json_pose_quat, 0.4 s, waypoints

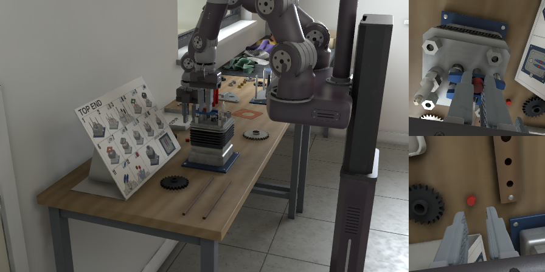R 478 -84 90, 0 0 -100, -100 0 0, 26. L 362 67 197, -1 0 -100, 100 0 -1, 15. Base. Camera -159 1514 694, 32 -88 -36, -94 -34 0
{"right": {"position": [0.478, -0.084, 0.090], "rotation": [0.002, -0.709, 0.706, 0.001], "gripper": 0.026}, "left": {"position": [0.362, 0.067, 0.197], "rotation": [0.004, -0.708, -0.706, 0.003], "gripper": 0.015}, "base": [0.000, 0.000, 0.000]}

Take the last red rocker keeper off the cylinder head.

{"right": {"position": [0.446, -0.085, 0.180], "rotation": [0.001, -0.705, 0.709, 0.003], "gripper": 0.068}, "left": {"position": [0.361, 0.067, 0.198], "rotation": [0.002, -0.703, -0.711, 0.003], "gripper": 0.000}, "base": [0.001, 0.000, 0.000]}
